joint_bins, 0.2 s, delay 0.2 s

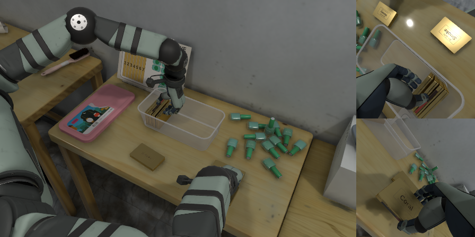R joints 125 52 39 113 28 7 -64, 518 -225 65, 2 0 -100, 88 47 2, 54, tips 12 4 105, 18 71 105, 3 72 105, -11 72 103. L joints 114 -1 45 61 66 -41 -93, 531 121 87, -31 59 -75, -35 66 66, 23, tips 13 -21 105, 18 -57 105, 3 -57 105, -11 -57 103. Torso joints 619. Base. Camera 180 -550 795, 37 60 -71, 85 -53 -1

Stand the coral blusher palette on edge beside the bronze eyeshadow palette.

134 116 132 128 142 120 147 125 128 128 128 128 128 128 128 128 128 128 128 128 142 127 131 144 128 126 117 73 128 128 128 128 128 128 128 128 128 128 128 128 128 128 128 128
